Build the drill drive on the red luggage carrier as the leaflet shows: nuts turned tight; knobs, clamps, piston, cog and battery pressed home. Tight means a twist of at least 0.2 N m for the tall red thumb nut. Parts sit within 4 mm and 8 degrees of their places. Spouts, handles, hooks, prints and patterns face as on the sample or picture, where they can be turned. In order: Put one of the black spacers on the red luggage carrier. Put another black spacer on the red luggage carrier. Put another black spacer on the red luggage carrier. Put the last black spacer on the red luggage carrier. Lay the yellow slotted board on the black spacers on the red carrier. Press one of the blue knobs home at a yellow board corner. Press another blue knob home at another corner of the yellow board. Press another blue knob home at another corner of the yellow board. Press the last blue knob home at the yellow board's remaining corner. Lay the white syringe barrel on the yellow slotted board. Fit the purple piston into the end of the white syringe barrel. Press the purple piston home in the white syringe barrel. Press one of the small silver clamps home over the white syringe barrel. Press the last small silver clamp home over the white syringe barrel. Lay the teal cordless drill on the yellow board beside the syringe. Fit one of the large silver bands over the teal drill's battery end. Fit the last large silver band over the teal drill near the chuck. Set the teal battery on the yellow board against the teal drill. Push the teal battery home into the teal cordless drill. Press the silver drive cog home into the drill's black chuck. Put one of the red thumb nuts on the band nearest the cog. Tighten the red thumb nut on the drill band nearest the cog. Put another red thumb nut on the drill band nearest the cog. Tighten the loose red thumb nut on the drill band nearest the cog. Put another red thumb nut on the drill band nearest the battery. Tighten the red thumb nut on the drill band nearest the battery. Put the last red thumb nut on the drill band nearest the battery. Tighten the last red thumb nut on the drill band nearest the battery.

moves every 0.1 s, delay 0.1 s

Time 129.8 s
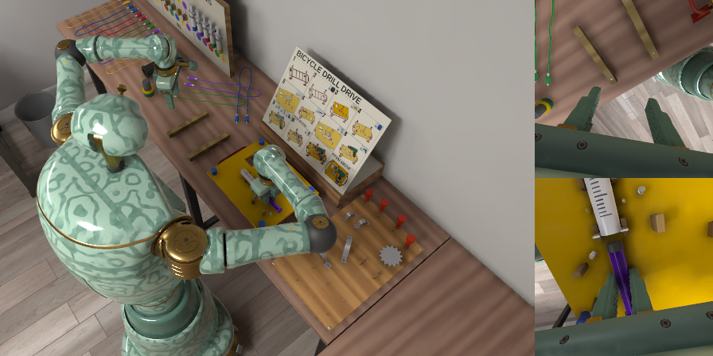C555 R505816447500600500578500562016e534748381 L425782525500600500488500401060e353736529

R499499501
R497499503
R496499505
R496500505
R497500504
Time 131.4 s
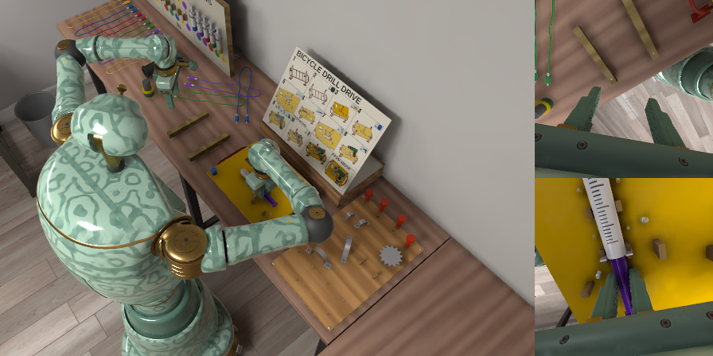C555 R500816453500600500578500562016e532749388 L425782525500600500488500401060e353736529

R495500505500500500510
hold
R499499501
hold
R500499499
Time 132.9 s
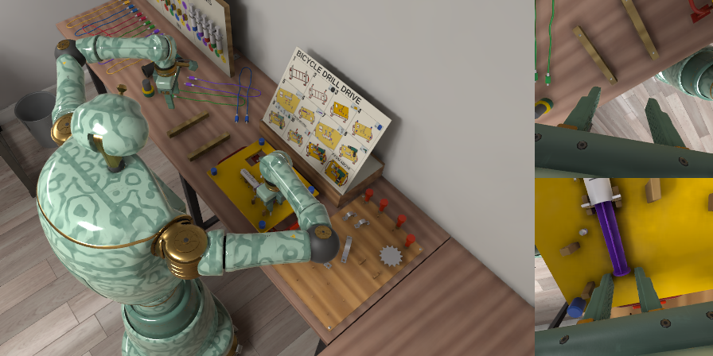C555 R509816441500600500578500562029e535748375 L425782525500600500488500401060e353736529

hold
R499500500500500500471
hold
hold
hold
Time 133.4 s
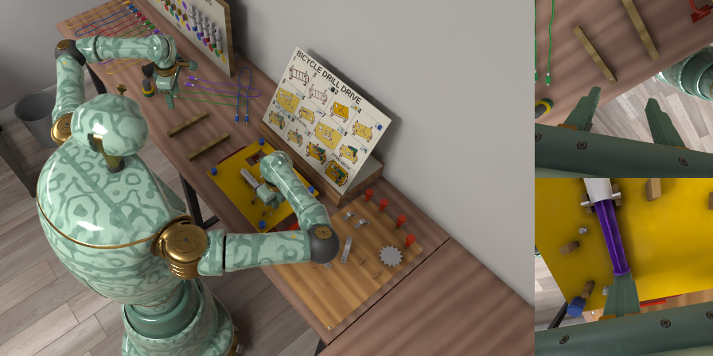C555 R509816441500600500578500562000e535748374 L425782525500600500488500401060e353736529

hold
R498500502
R496500505
R492499509
R488499514
R486500517
R485500519
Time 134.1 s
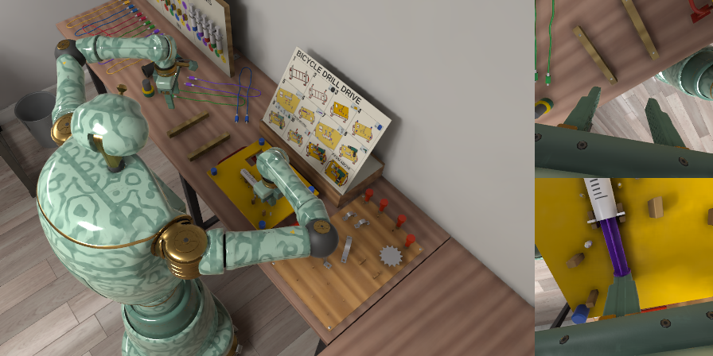C555 R506816445500600500578500562000e534748380 L425782525500600500488500401060e353736529

R485499518
R487499515
R491500511
R494500507
R494500507
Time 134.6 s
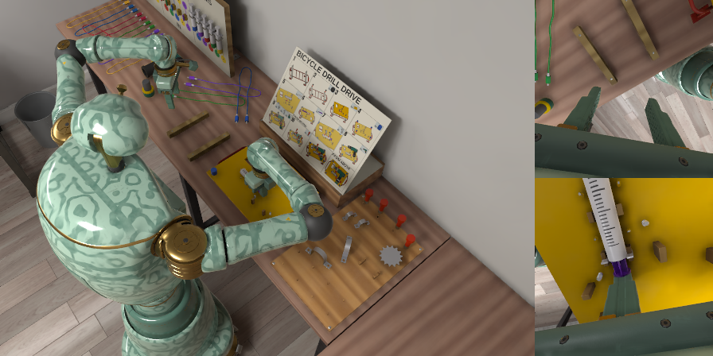C555 R500816453501600499578500562000e532748390 L426782524500600500487500401060e353736529

hold
hold
R498500501
R500500498
R501500498
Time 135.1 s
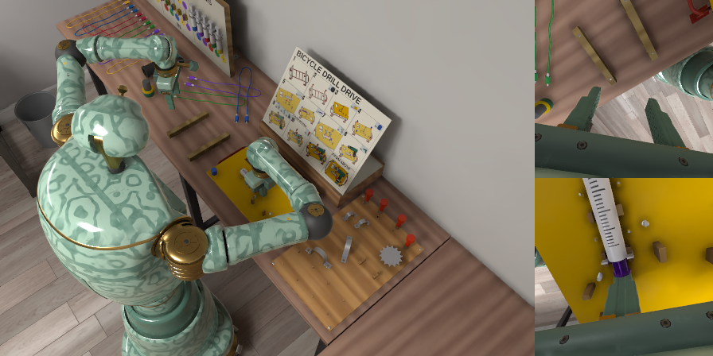C555 R500816453501600499578500562000e532748390 L426782524500600500488500401060e353736529

hold
R500500499
hold
hold
hold
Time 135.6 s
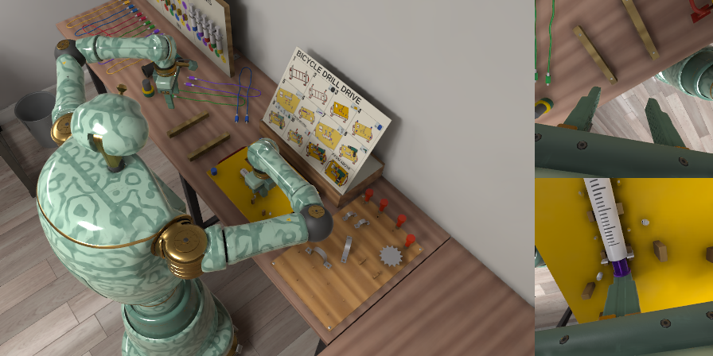C555 R500816453500600500578500562000e532748389 L425782525500600500488500401060e353736529

R500499499
R501499498
hold
hold
hold
R502492499
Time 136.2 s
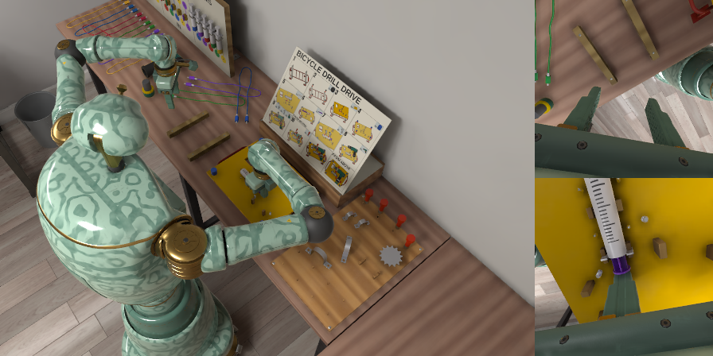C555 R501816452500600500578500562000e532748388 L425782525500600500488500401060e353736529

R508485496500500500535
R523487488500503500500
R539493481500505500500
R548498478500506500500
R550502480500507500500
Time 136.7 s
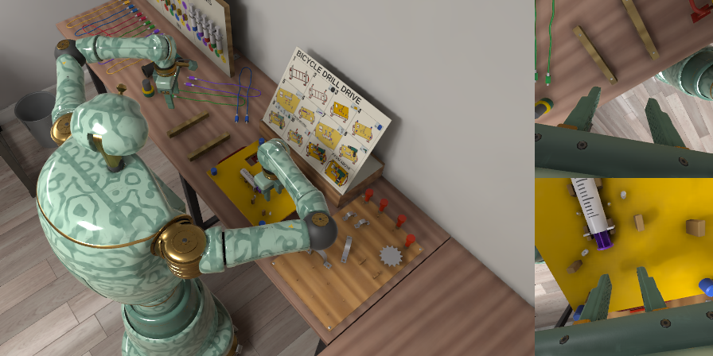C555 R510811448500600500580500559035e534745380 L425782525500600500488500401060e353736529

R553504485500507500500
R554504490500507499500
R554503495500507499500
R554503499500506499500
R556503502500506499500
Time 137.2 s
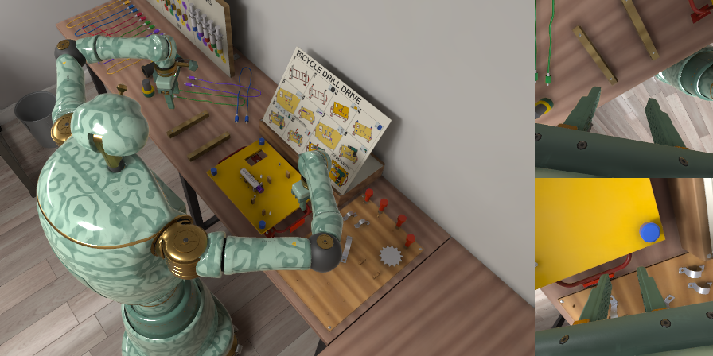C555 R539812440500600500587500548035e535747369 L425782525500600500488500401060e353736529

R555503504500507499500
R554506504500507499500
R551509504500506499500
R535512503500504499500
R517513502
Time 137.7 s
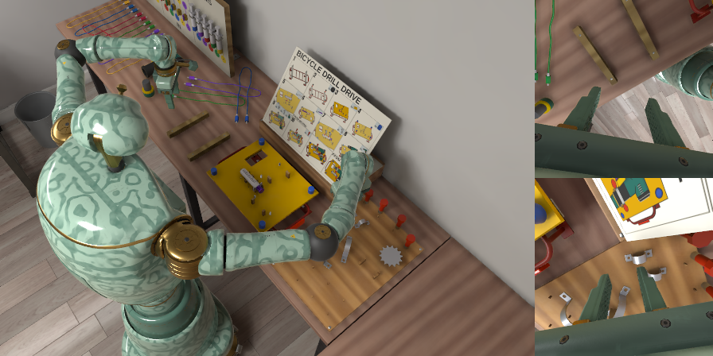C555 R568816442499600500593501538035e534750378 L425782525500600500488500401060e353736529

R506509502
R501503501
hold
hold
hold
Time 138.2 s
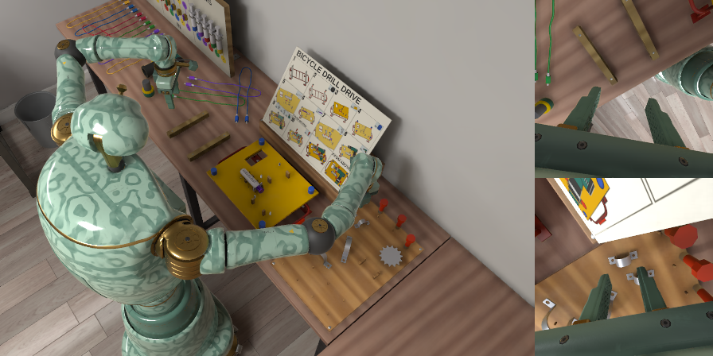C555 R572819442500600500593500537035e533753382 L425782525500600500488500401060e353736529

hold
R499499501
hold
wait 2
R499503500
R499507500
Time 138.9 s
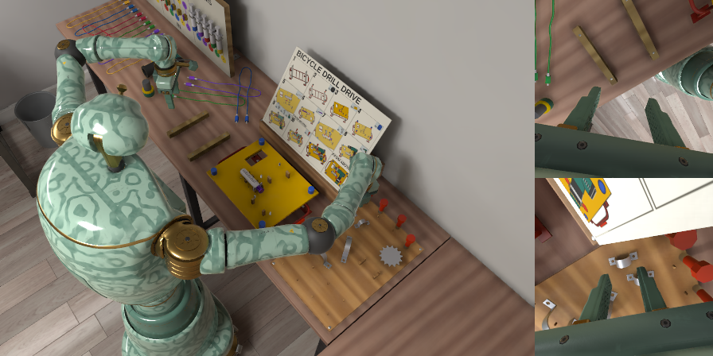C555 R572819443500600500593500537035e533753383 L425782525500600500488500401060e353736529

R499515501500499500500
R499521501
R499524501501499500500
R499522500
R499517500500499499500
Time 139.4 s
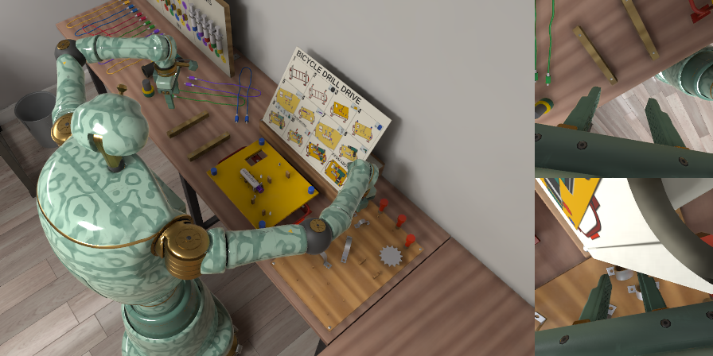C555 R572829443500600500593500538035e532757385 L425782525500600500488500401060e353736529

R500510500
hold
R500501500
hold
R500499499500500500481
hold
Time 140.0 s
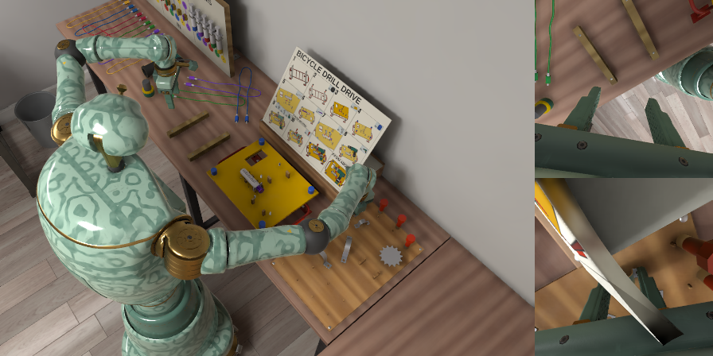C555 R572833443501600500592499539035e531760386 L425782525500600500488500401060e353736529

hold
R499500500
hold
hold
R500494500e501493499
R500486500
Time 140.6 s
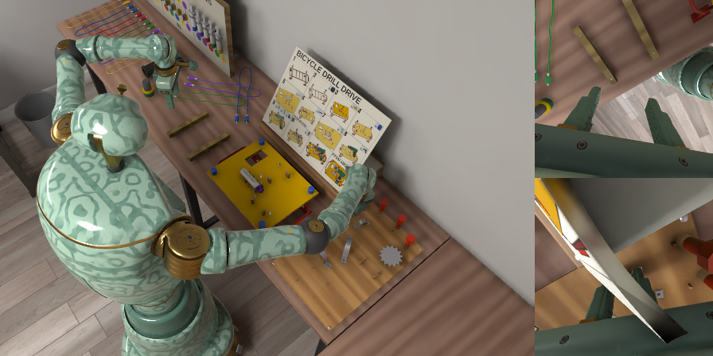C555 R572833443501600500592500539025e531760386 L425782525500600500488500401060e353736529

R499474499
R497464500500499501500
R491456502500497501500
R482454504500496500500
R468461507500495500500
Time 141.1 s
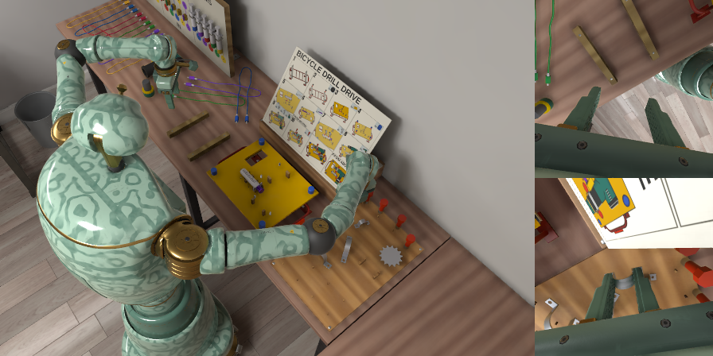C555 R569816444501600500591499541025e533752382 L425782525500600500488500401060e353736529

R456472510499495501500
R450484512499496501500
R447492514500495501500e500490501
R445495514500495501500
R445495514500495501500
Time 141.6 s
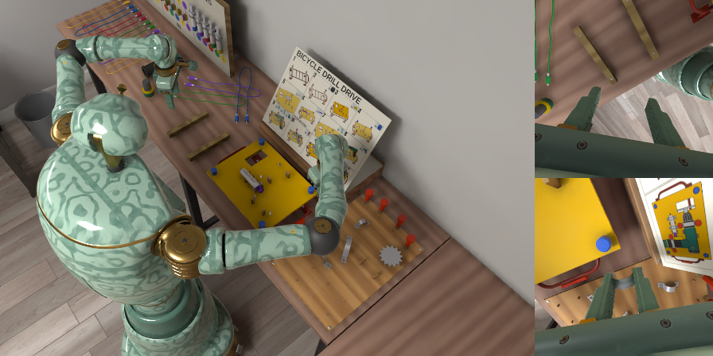C555 R545805450501600500587499549025e535744378 L425782525500600500488500401060e353736529

R444496514500495501500
R446496513500495501500
R445496513499495501500
R445495514499495501500
R446496514500495500500
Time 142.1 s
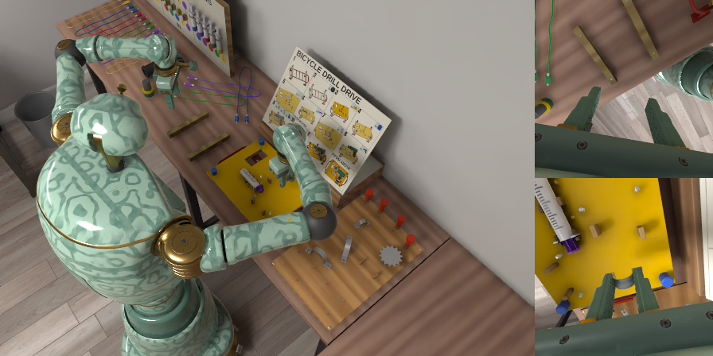C555 R516802457501600500582500557025e533741386 L425782525500600500488500401060e353736529

R447499513500496500500
R455505511500497501500
R464512509500497501500
R479514505
R492512501
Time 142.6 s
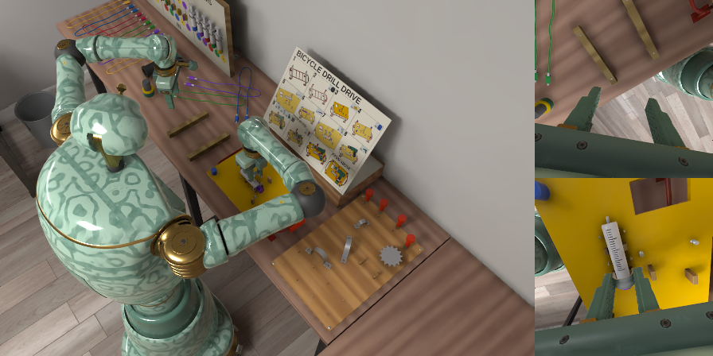C555 R492805464500600499578500562025e528740400 L425782525500600500488500401060e353736529

R499507499
hold
R500500500
hold
hold
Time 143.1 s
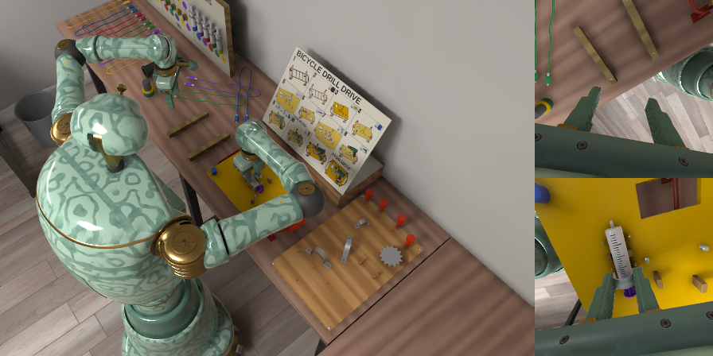C555 R491808464500600500578500562025e527742402 L425782525500600500488500401060e353736529

R499501500
R499502500
R499504500
R500505499
R500505499
R500505499
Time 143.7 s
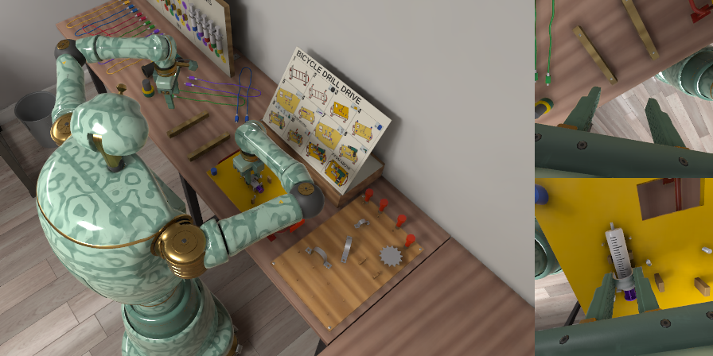C555 R491810464500600500578500562025e527743402 L425782525500600500488500401060e353736529

R500505500
R500505500
R500506500
R500506499
R500505499
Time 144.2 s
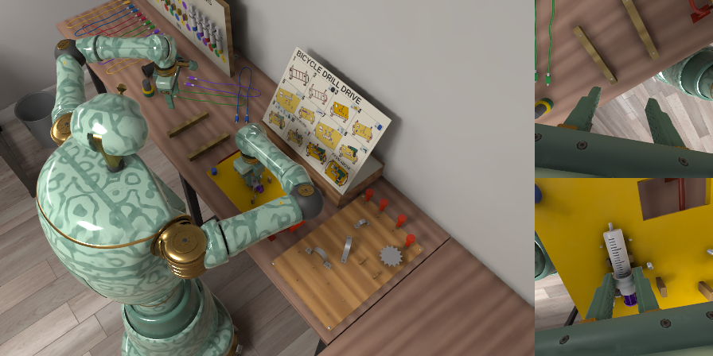C555 R491813464500600500578500562025e527745402 L425782525500600500488500401060e353736529

R500505500501500499500
R500505500
R499506500
R500507500
R500500500
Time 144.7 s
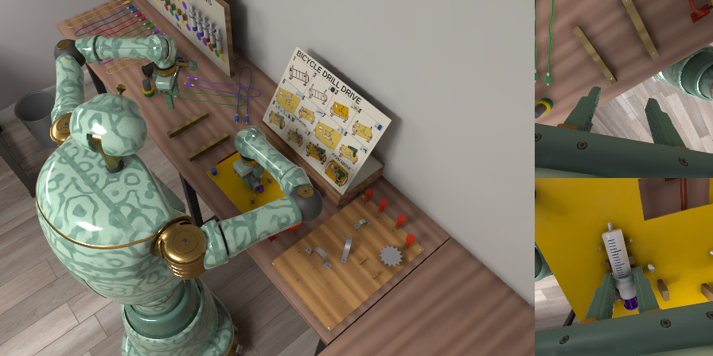C555 R491814464501600501578499562025e527747402 L425782525500600500488500401060e353736529

hold
hold
hold
hold
hold
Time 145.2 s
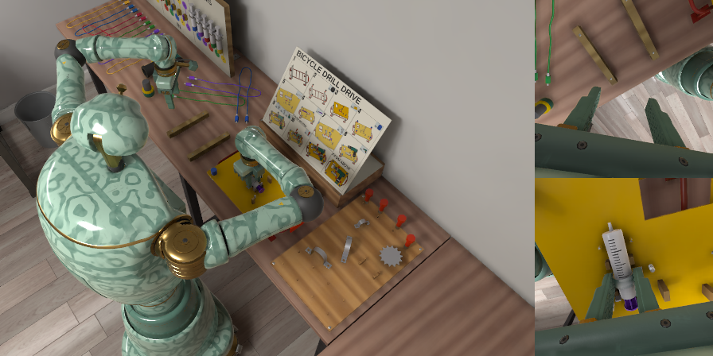C555 R491815464501600500578499562025e527747402 L425782525500600500488500401060e353736529

R499498500
hold
R499497500
hold
hold
R499498500500500501510
R499499500500500501509
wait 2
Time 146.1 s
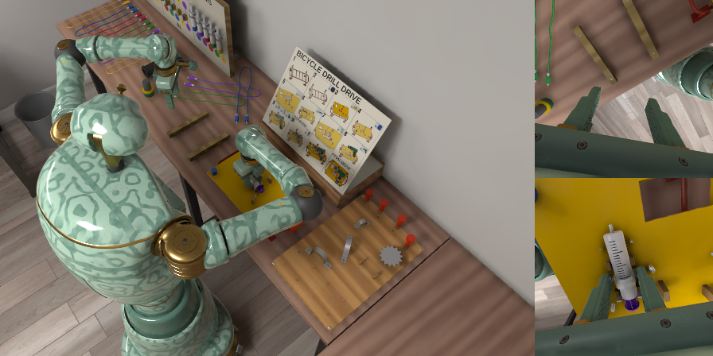C555 R491814464500600500578500562034e527746402 L425782525500600500488500401060e353736529

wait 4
R500500499
hold
hold
hold
R500492499
R503483498
R516479490500501499500
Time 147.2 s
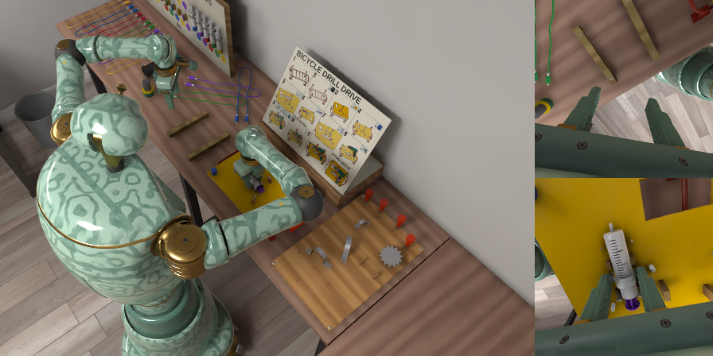C555 R491813464500600500578500562034e527746402 L425782525500600500488500401060e353736529

R530480481500503500500
R540491474500505500500
R544502472500505500500
R546508472499505500500
R548509473500506500500
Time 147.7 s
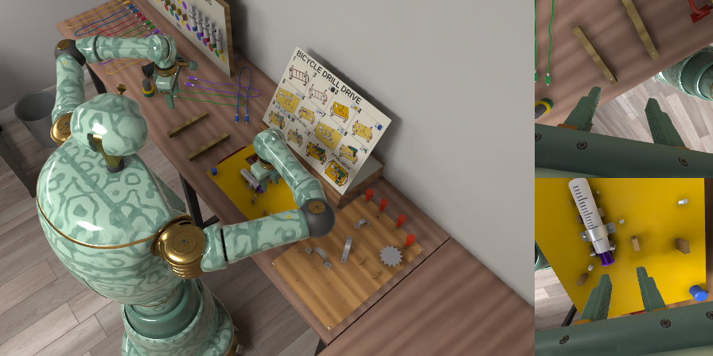C555 R508807454500600501582499557034e533742386 L425782525500600500488500401060e353736529

R548510476500506500500
R550510479500506500500
R552509484500506499500
R553508488500506499500
R554507491500506499500
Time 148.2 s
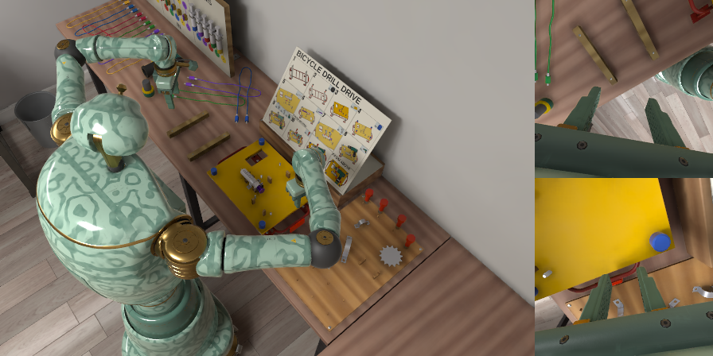C555 R532812442500600501587500549034e535746370 L425782525500600500488500401060e353736529

R554507493500506499500
R554507494500506499500
R554507494500506499500
R552507495500505499500
R549506496500505499500
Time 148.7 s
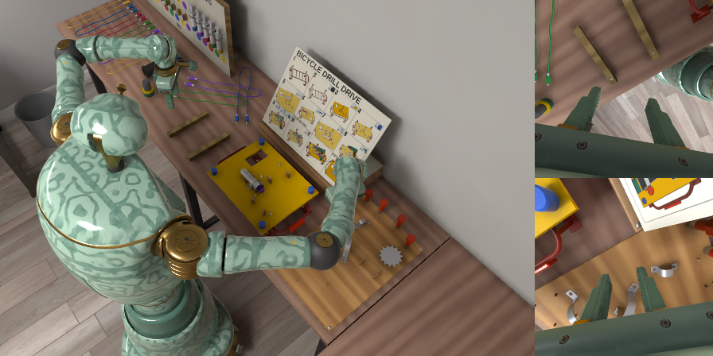C555 R564816437500600500593500538034e535749372 L425782525500600500488500401060e353736529

R537504497500504499500
R524503498500503499500
R511501499
hold
R500499501
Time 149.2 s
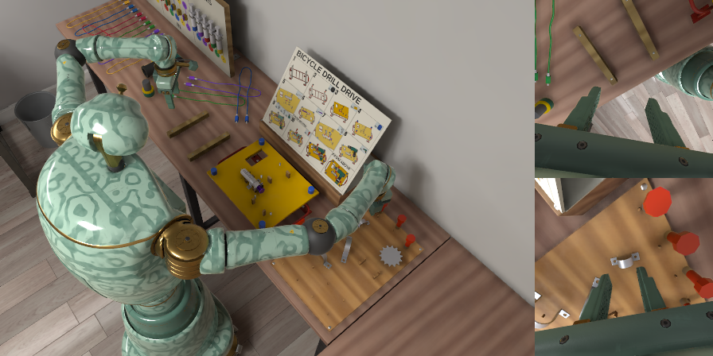C555 R581819435500600500595500532034e533752382 L425782525500600500488500401060e353736529

hold
hold
R499503501
R500507501
R500515501
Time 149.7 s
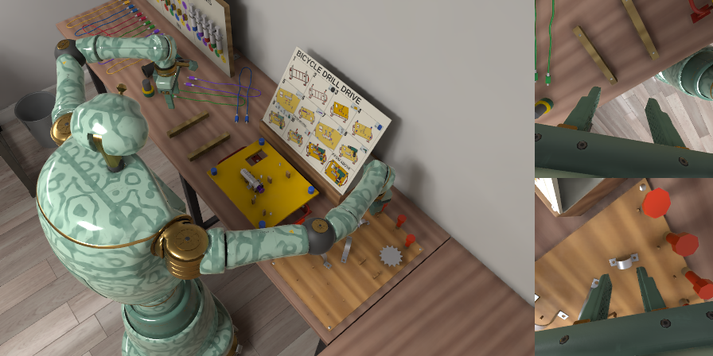C555 R581820436500600500595500532034e533753382 L425782525500600500488500401060e353736529

R500521500
R500524500
R501523500
R500518500500501499500
R500510500
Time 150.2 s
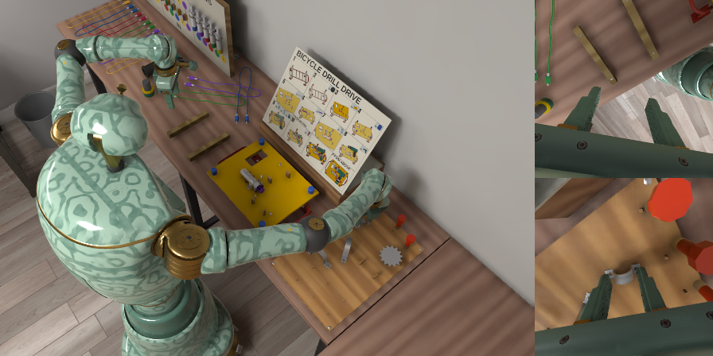C555 R581831436500600500595500532034e531758386 L425782525500600500488500401060e353736529

R500504499
hold
hold
R500499500500500500482
hold
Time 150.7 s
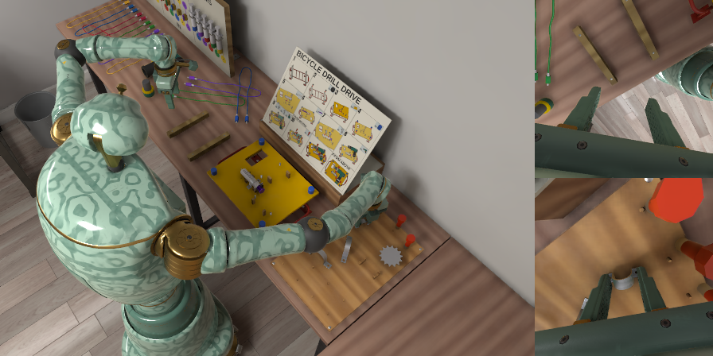C555 R581833436501600500595499531032e530760387 L425782525500600500488500401060e353736529

hold
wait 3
R499491500
R499480500
R498465500500499500500e507479488
R494454501500497501500
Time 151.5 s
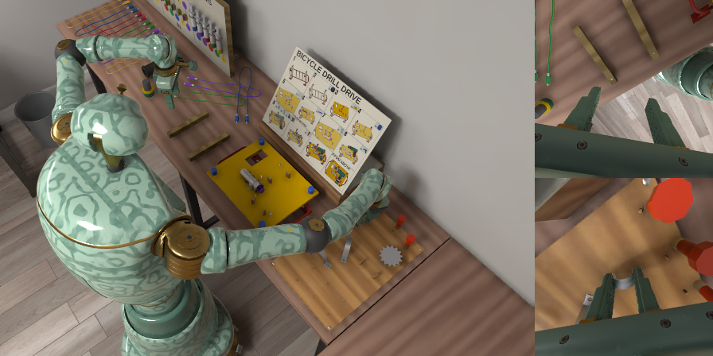C555 R582829436501600500595499531026e531758385 L425782525500600500488500401060e353736529

R484452505500496501500
R472457510500495501500
R460469514500495500500
R452482517500495501500
R448491519499495501500
